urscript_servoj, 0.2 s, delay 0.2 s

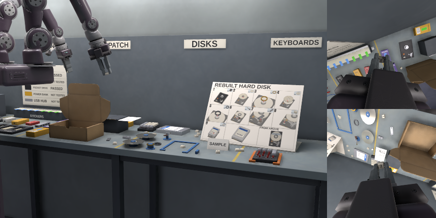R joints 20 -3 21 135 2 8 115, 341 -283 1170, 30 -11 -95, -64 71 -28, 17. L joints 0 11 16 121 2 12 -13, 437 194 1161, 32 -1 -95, -17 -98 -5, 17. Torso joints 885. Base. Camera -666 -1586 1245, 72 67 -15, 68 -73 0
servoj([0.3434, -0.0584, 0.3716, 2.3615, 0.0360, 0.1420, 2.0074]) # right
rq_move(209) # right
servoj([0.0072, 0.1934, 0.2873, 2.1205, 0.0405, 0.2139, -0.2244]) # left
rq_move(208) # left
set_torso([0.885])
set_base([0.000, 0.000, 0.0000])

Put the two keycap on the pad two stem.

servoj([0.3447, -0.0573, 0.3723, 2.3598, 0.0432, 0.1427, 1.9996]) # right
rq_move(222) # right
servoj([0.0056, 0.1942, 0.2868, 2.1199, 0.0342, 0.2143, -0.2173]) # left
rq_move(222) # left
set_base([-0.003, -0.065, -0.0244])
